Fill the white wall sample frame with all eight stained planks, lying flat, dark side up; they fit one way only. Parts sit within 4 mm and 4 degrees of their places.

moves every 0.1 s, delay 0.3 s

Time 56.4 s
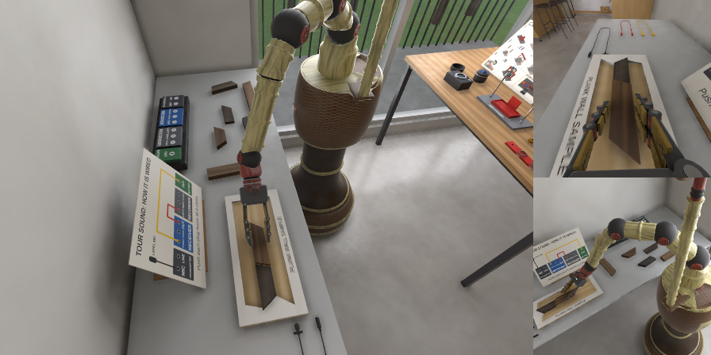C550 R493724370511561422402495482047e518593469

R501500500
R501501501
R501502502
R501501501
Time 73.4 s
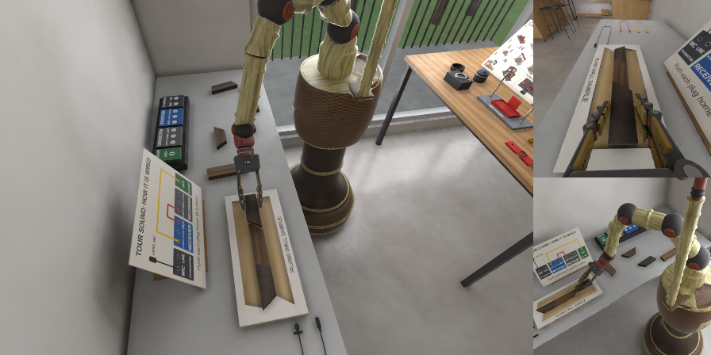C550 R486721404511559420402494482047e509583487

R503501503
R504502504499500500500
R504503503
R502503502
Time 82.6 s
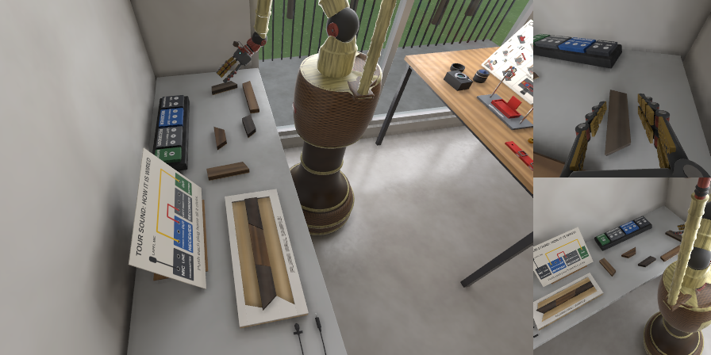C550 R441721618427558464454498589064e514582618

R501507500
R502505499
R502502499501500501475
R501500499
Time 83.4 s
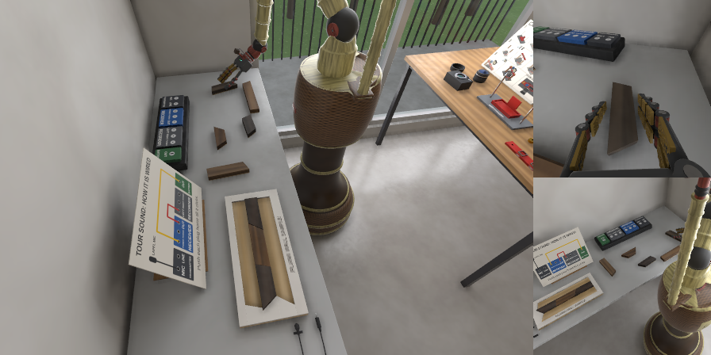C550 R442729616427558463453497588063e512589620

hold
hold
hold
hold
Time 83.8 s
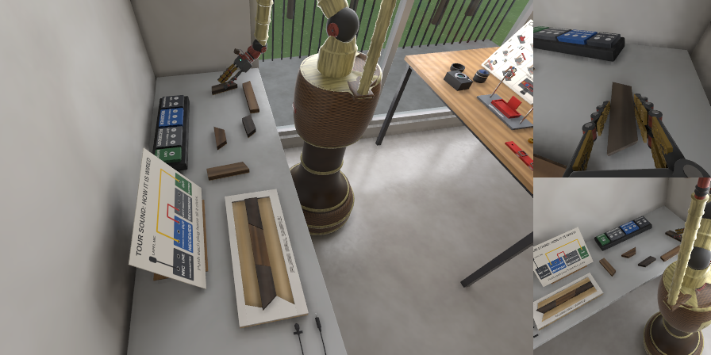C550 R442729616427558463453497588048e512589620

hold
hold
R501489496
R502478491500499500500
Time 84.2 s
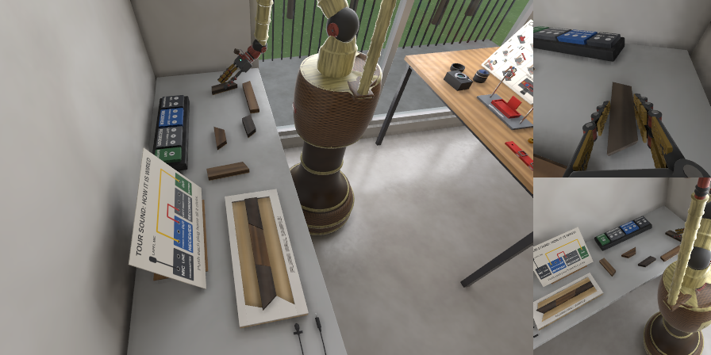C550 R442729616427558463453497588048e512589620

R505471476500497500500
R508470461500495500500
R509475451500494500500
R509481447499492500500
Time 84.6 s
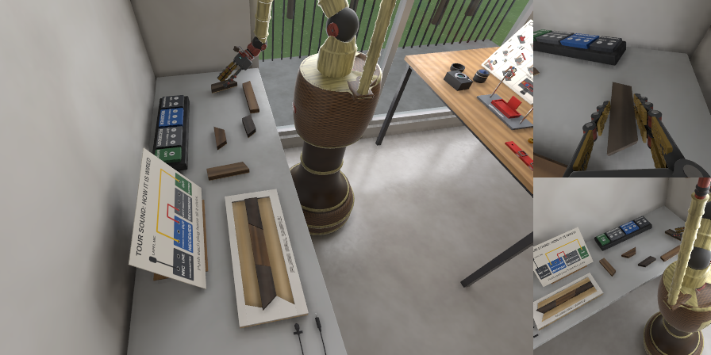C550 R442722611428558462452497588048e513581616

R509486446499492500500
R509489447499492500500
R510491446499492501500
R510492445499492501500
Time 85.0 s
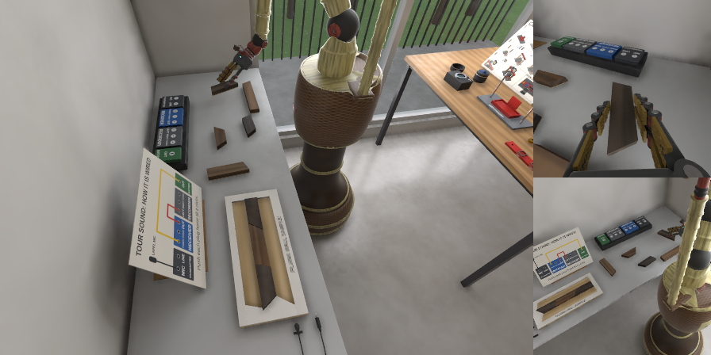C550 R446713589432559456444497583048e512571604

R511493445499493500500
R510494446500493500500
R510495445500492501500
R510495445499492501500
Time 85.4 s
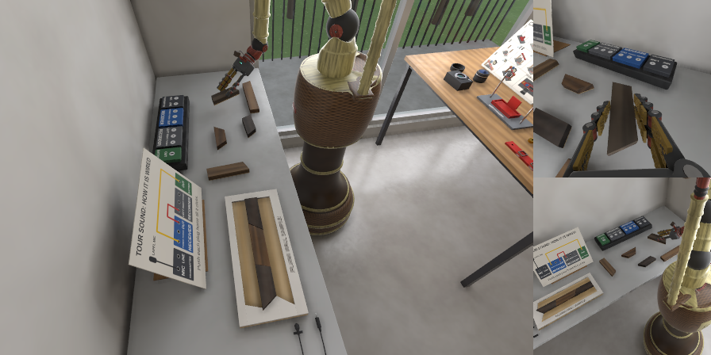C550 R449711565437558448435497576048e509568591

R510496446499493500500
R510496446499493500500
R510497445499492500500
R510497445500492501500
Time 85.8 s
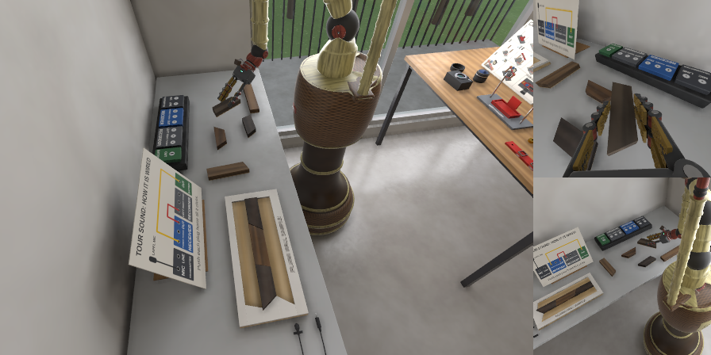C550 R453710544442558443428497569048e506566581

R510497446500493501500
R511497446499493500500
R510498446499492500500
R509498446499492500500
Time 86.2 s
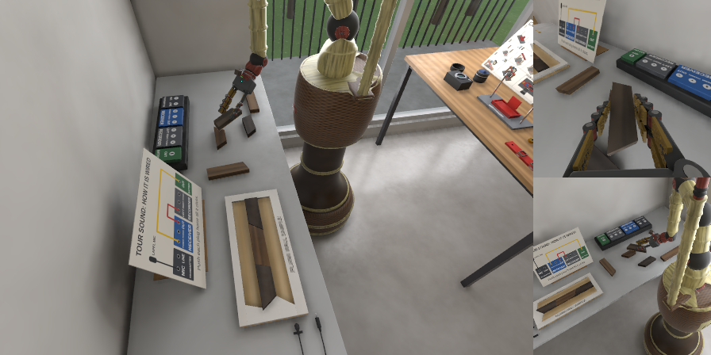C550 R457709517450558436420497560048e503565560

R509498446499493500500
R510498447500493501500
R510498447500492501500
R510498447499492500500
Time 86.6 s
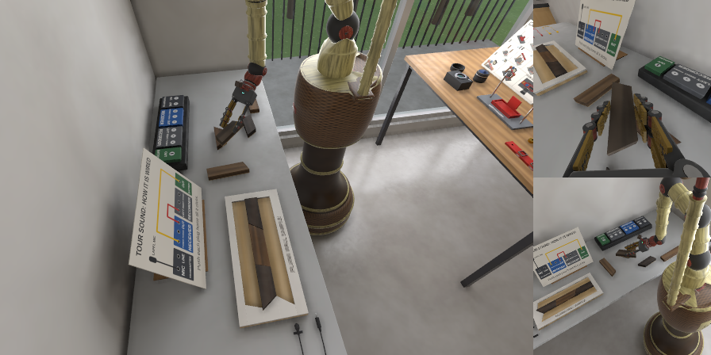C550 R460709496456558431415497552048e503565547

R509499447499493500500
R509499447499493500500
R509498447499493500500
R509498447499493500500
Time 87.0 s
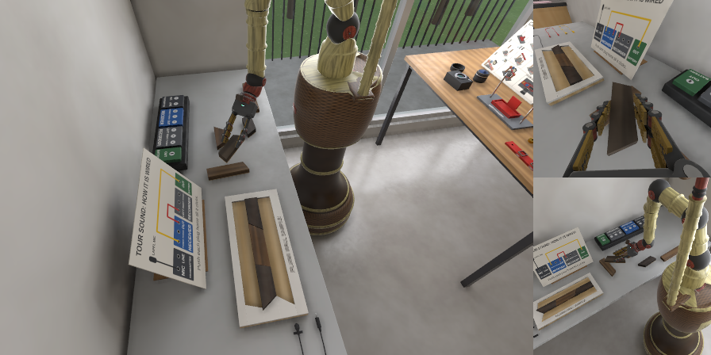C550 R464709472464558427409497542048e505566530

R509499447500492500500
R508498447500492501500
R509499448499493500500
R509499447499493500500
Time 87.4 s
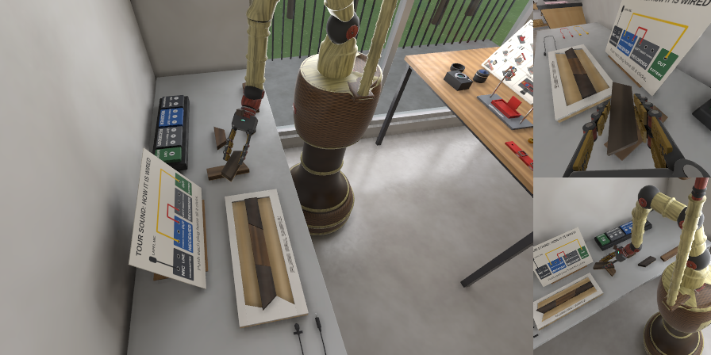C550 R468710445473558423405497531048e509568511

R509499447499493500500
R509499447500493500500
R508499447500493500500
R508499447499493501500
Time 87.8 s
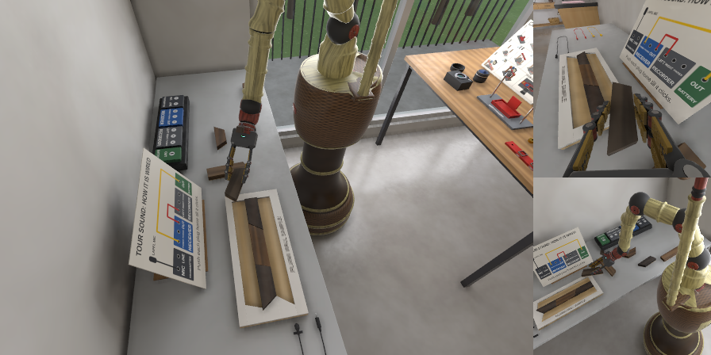C550 R472710421482558421402497520048e513572498

R509499448499493501500
R509499448499493500500
R508499447499493500500
R508500447499493500500
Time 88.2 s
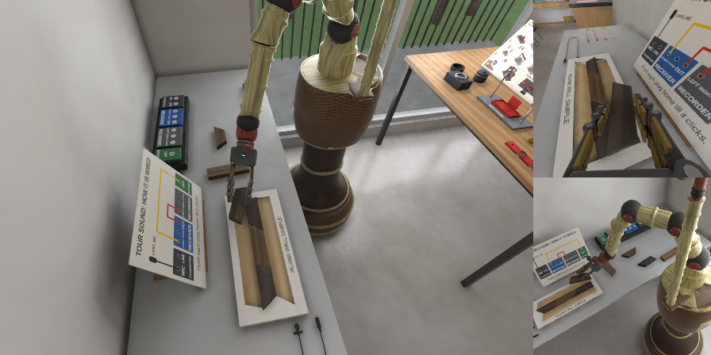C550 R475711400489558419401497511048e515576489

R508500447500493501500
R508500447500493501500
R508500448499494500500
R508501448499494500500
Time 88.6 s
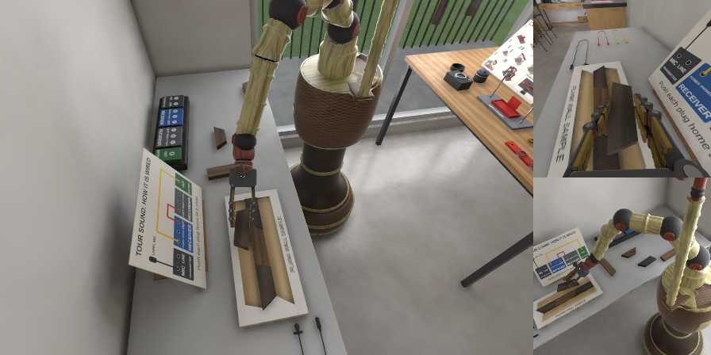C550 R480713373500558419400497498048e517585476

R508502448499493501500
R508503450499493501500
R506506461499495500500
R503507475499498500500
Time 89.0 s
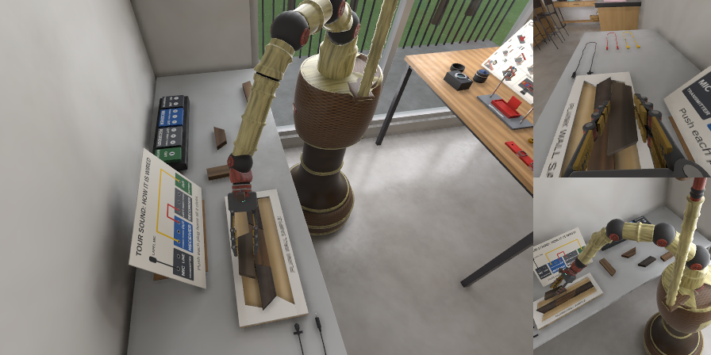C550 R483714353507558419401497489048e518593467

R500503489
R499498498499500501500
hold
hold
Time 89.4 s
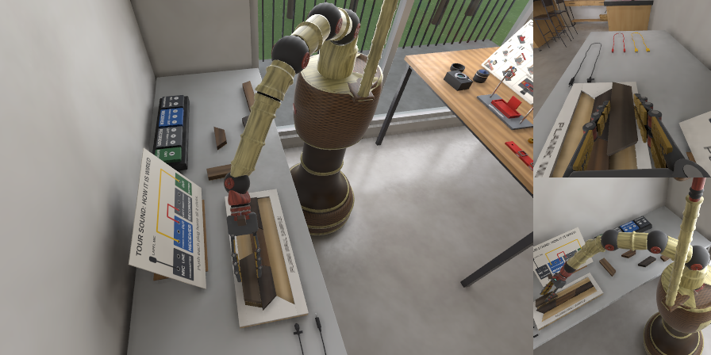C550 R485718337513558419402497482048e519607459

hold
hold
R501498502
R501497503
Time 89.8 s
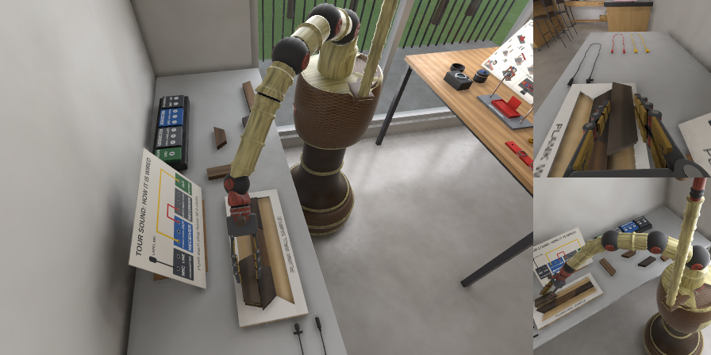C550 R485718337513558419402497482048e519607459

hold
hold
hold
R501498502
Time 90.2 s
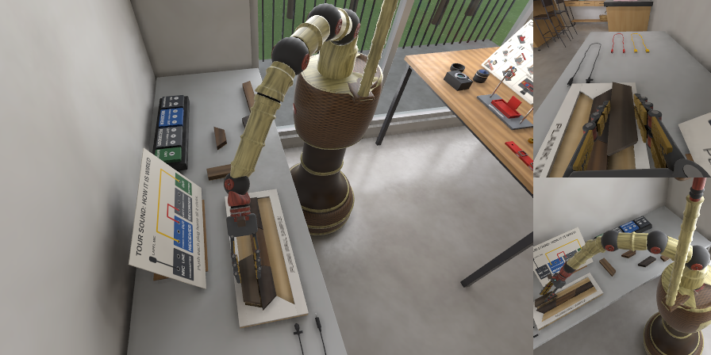C550 R485718337513558419402497482048e519607459

R502500503
R502502503
R502502503499500500500
R502502502
R501503502
R502502502
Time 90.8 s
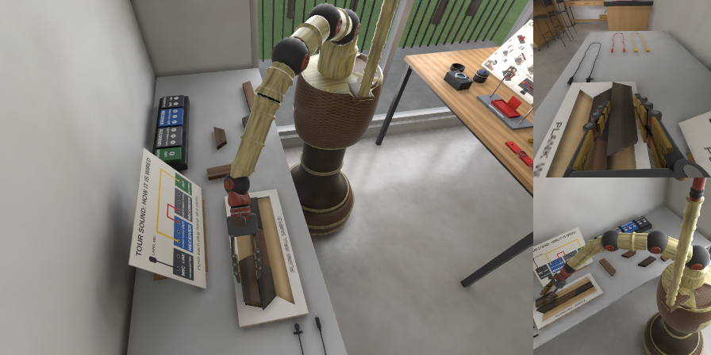C550 R485719337513558419402497482048e519608459

R503501502
R504500501
R504501501
R503501501
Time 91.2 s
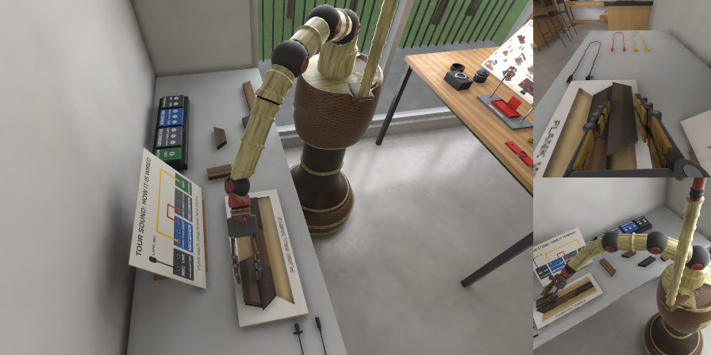C550 R485721337513557419402497482048e519610459

R502501502
R502500502
R501500502
R501500501
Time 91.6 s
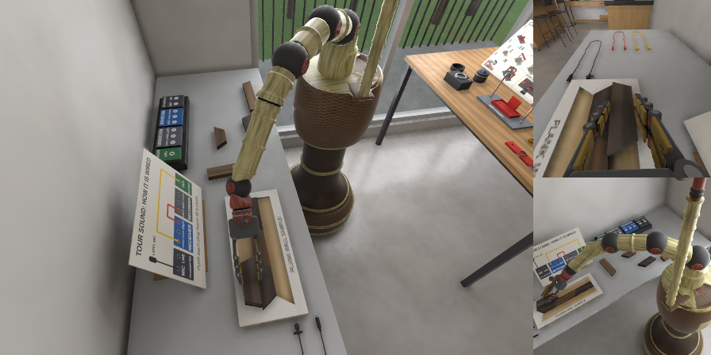C550 R486723337513557419402497482048e519611459

R501501500
R501501500
R501501501
Re496509495
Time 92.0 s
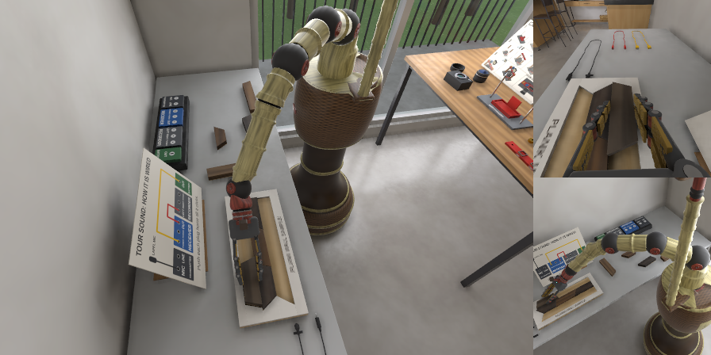C550 R486724337513557419402497482048e519612459

hold
hold
R501499502500500500510
R501499502500500500508
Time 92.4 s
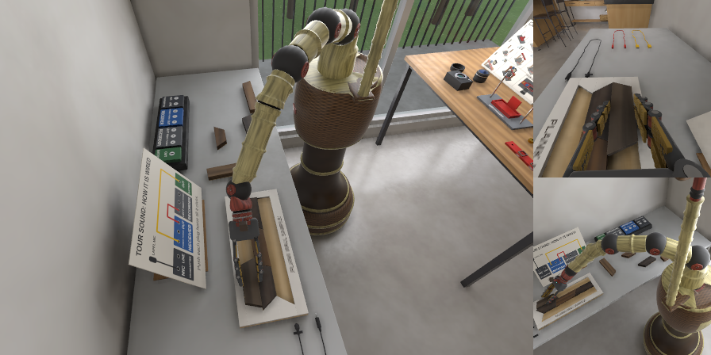C550 R486725337513557419402497482048e519613458

hold
hold
hold
R501497501
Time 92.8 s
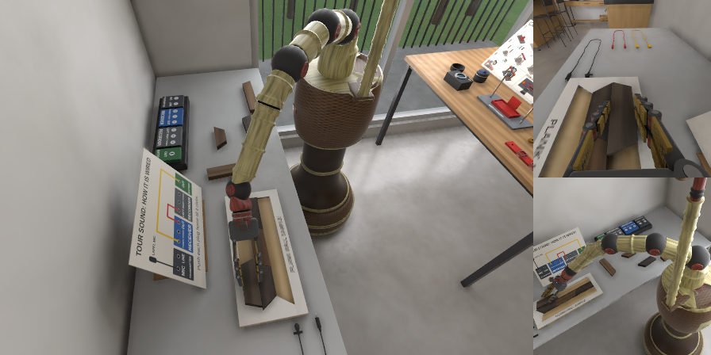C550 R486725337513557419402497482049e519613458

R501496502500499500508
R501489504500498501500
R500481509499496501500
R498476520499490500500
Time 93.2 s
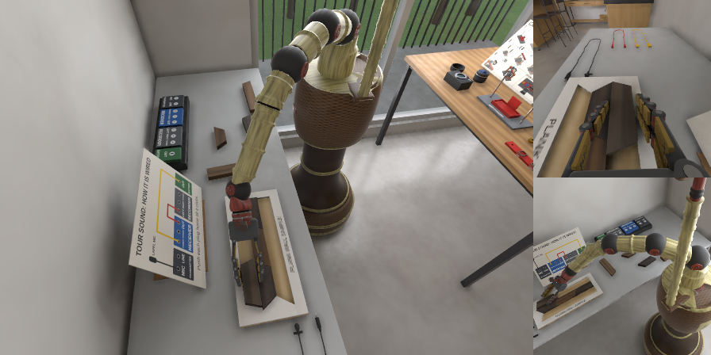C550 R486725337513557419402497482056e519613458

R495477531500484500500
R492481535501482501500
R493488537501481501500
R494491536500480500500
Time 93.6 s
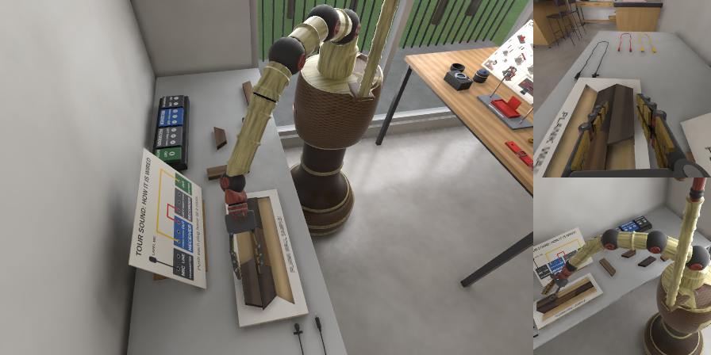C550 R485717344524557421405496468064e514606462

R494492536501480500500
R494494537501481501500
R493494536501481502500
R493496536503481503500
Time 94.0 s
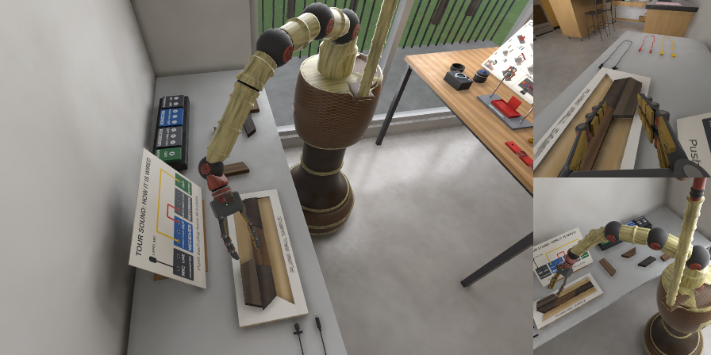C550 R481713359544558431418495443064e506605468

R493497535504482505500
R494497532504483507500
R495497530505483509500
R495497529505484510500
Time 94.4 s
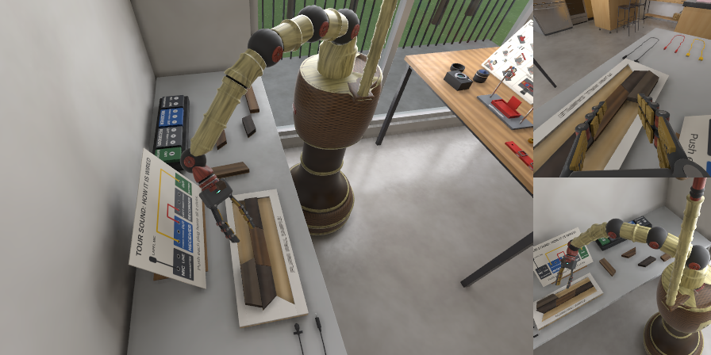C550 R478712374557563447436493423064e500607472

R495498529505485511500
R495498529505485512500
R494498527504485513500
R494498527503486513500
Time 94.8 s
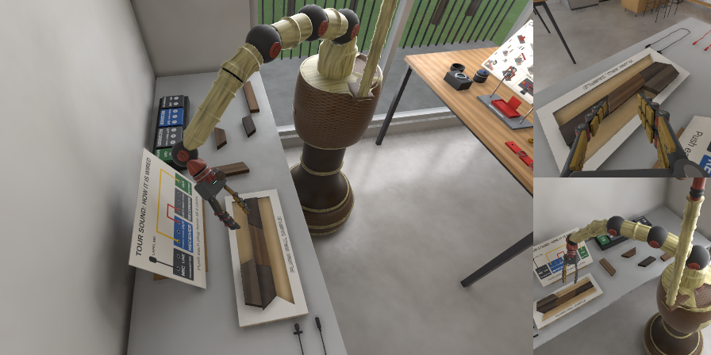C550 R475711387557574465457491410064e500603474

R495498527502486512500
R494498528501485512500
R494499529501484512500
R494498529500484511500
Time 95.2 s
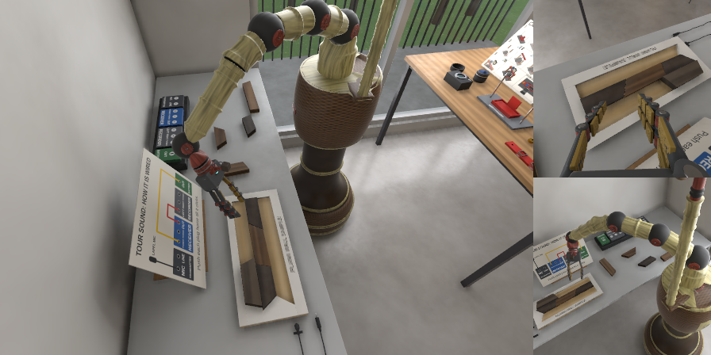C550 R473711397549584478475489404064e501596474

R493498529499483510500
R493498531499483508500
R493498532499483507500
R493499533498482506500
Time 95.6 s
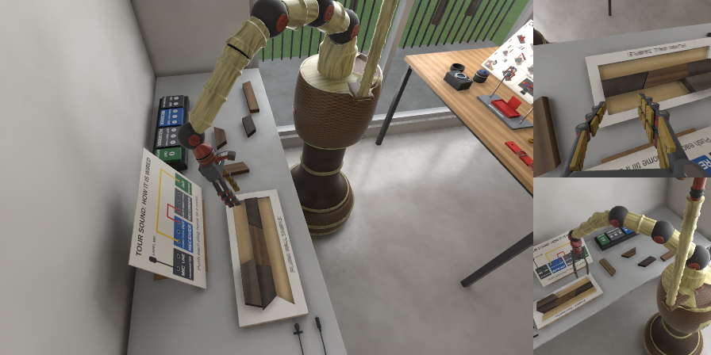C550 R469712410537592489504486401064e504585478

R493499533498482504500
R493499534499482503500
R492498534499481502500
R492498534499481501500
